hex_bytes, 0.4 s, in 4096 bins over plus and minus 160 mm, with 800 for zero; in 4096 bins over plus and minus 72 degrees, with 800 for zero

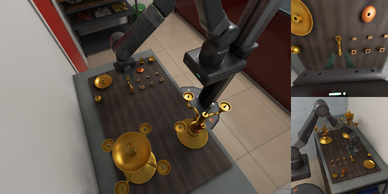R -121 620 515, 5 99 -11, 91 0 42, 30. Base. Camera 1581, -4 84 54, 100 4 0

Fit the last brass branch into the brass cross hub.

8337FD9C6800800800B98800800800
